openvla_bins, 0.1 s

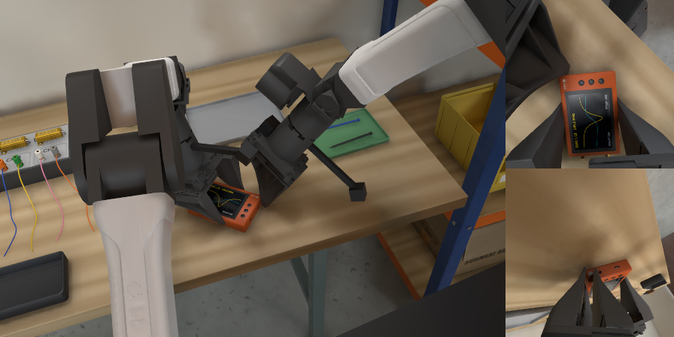R 27 52 789, -56 59 58, -44 38 -81, 11. L -38 59 787, 32 73 61, -43 68 -59, 70. Camera 621, -9 -69 -72

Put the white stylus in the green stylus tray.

128 128 128 128 128 128 0 128 128 128 128 128 128 225
